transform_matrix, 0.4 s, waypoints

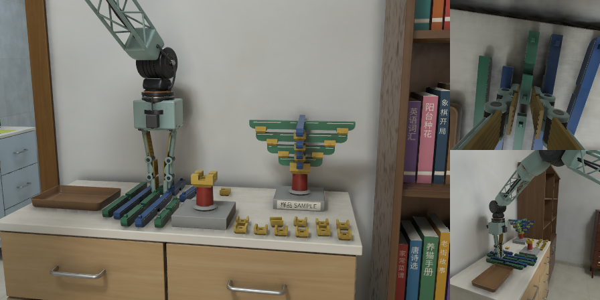R 945 -249 33, 0 0 -100, 1 -100 0, 21. Camera -260 -678 378, 96 19 -19, 20 -98 -1
matrix: 1.000 0.011 0.003 0.945 0.011 -1.000 0.004 -0.249 0.003 -0.004 -1.000 0.033; gripper: 0.021

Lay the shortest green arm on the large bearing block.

matrix: 1.000 0.002 0.007 0.944 0.002 -1.000 0.000 -0.249 0.007 0.000 -1.000 0.032; gripper: 0.001
